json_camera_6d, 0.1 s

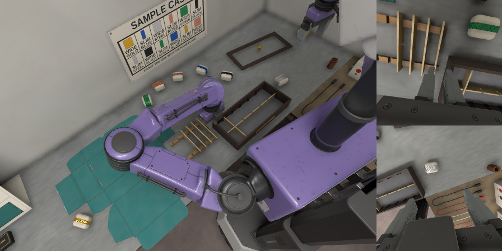R 474 -344 821, 10 51 86, 87 -46 17, 94. L 96 -11 873, 10 50 86, 76 -60 26, 20. Base. Camera 846, -10 -50 -86
{"right": {"position": [0.474, -0.344, 0.821], "rotation": [-0.479, -0.732, 0.485, 0.873, -0.457, 0.172], "gripper": 0.094}, "left": {"position": [0.096, -0.011, 0.873], "rotation": [-0.645, -0.625, 0.440, 0.758, -0.600, 0.258], "gripper": 0.020}, "base": [0.000, 0.000, 0.000]}

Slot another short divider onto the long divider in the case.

{"right": {"position": [0.475, -0.344, 0.822], "rotation": [-0.479, -0.733, 0.484, 0.873, -0.457, 0.171], "gripper": 0.094}, "left": {"position": [0.038, 0.008, 0.872], "rotation": [-0.644, -0.625, 0.440, 0.759, -0.595, 0.264], "gripper": 0.020}, "base": [0.000, 0.000, 0.000]}
